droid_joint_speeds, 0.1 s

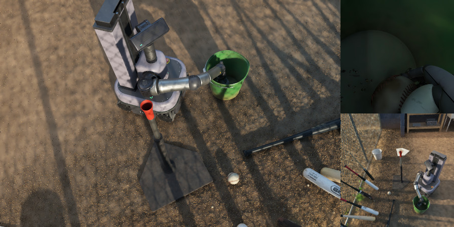R joints 98 -15 52 67 -78 -59 86, 451 172 63, -43 2 -90, 89 -13 -43, 61, tips 12 2 105, 18 74 105, 3 76 105, -10 73 103. Torso joints 17. Camera 696 -1018 2029, -23 39 -89, 94 33 -10

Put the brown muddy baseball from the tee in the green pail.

[0.00, 0.00, 0.00, 0.00, 0.00, 0.00, 0.00, 0.32, -0.004, -0.118, 0.000, 0.005, 0.075, 0.000, 0.000, 0.045, 0.001, -0.005, 0.025, 0.000, 0.000]
